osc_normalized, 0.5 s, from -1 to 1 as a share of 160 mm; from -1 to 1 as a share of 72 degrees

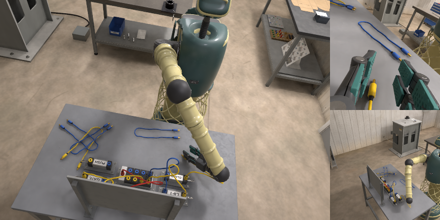R 644 -4 82, -66 -64 -40, -70 71 1, 42. Base. Camera 1301 -243 1299, -61 5 -79, -6 99 11

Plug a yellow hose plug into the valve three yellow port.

[0.053, -0.009, -0.042, -0.028, 0.022, -0.015, 0.26, 0.000, 0.000, 0.000]
